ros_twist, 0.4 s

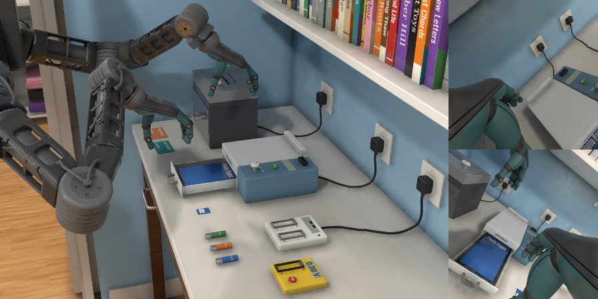R 440 -144 170, 13 0 -99, 99 0 13, 72, tips 15 4 124, 21 90 125, 4 92 125, -12 92 122. L 650 10 219, 0 0 -100, -97 23 0, 96, tips 15 12 123, 21 -106 124, 4 -106 125, -13 -107 122. Base. Camera 232 -1493 796, 23 87 -43, 97 -26 -2

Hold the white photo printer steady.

right_twist: {linear: {x: -0.063, y: 0.124, z: -0.165}, angular: {x: 0.00, y: -0.17, z: 0.01}}
right_gripper: {position: 0.057}
right_thumb: {thumb_x: 0.000, thumb_y: 0.016, thumb_z: 0.000}
right_index: {index_x: 0.000, index_y: -0.017, index_z: 0.000}
right_middle: {middle_x: 0.000, middle_y: -0.016, middle_z: 0.000}
right_ring: {ring_x: 0.000, ring_y: -0.016, ring_z: 0.000}
left_twist: {linear: {x: 0.070, y: -0.140, z: -0.118}, angular: {x: -0.01, y: -0.03, z: -0.30}}
left_gripper: {position: 0.096}
left_thumb: {thumb_x: 0.000, thumb_y: 0.000, thumb_z: 0.000}
left_index: {index_x: 0.000, index_y: 0.000, index_z: 0.000}
left_middle: {middle_x: 0.000, middle_y: 0.000, middle_z: 0.000}
left_ring: {ring_x: 0.000, ring_y: 0.000, ring_z: 0.000}
cmd_vel: {linear: {x: 0.000, y: 0.000}, angular: {z: 0.000}}
